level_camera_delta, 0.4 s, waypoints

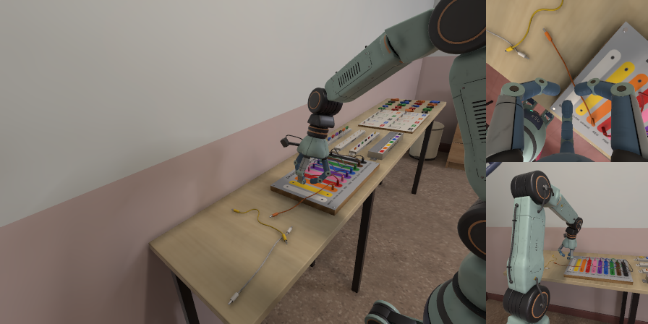R 161 407 682, -24 96 -14, 57 25 78, 25, tips 0 -20 133, 18 11 132, -18 11 133. Base. Camera 495, -4 42 91, 100 9 0

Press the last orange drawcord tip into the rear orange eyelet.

R459501482519419527499t500500500i500500500m500500500 B500500500
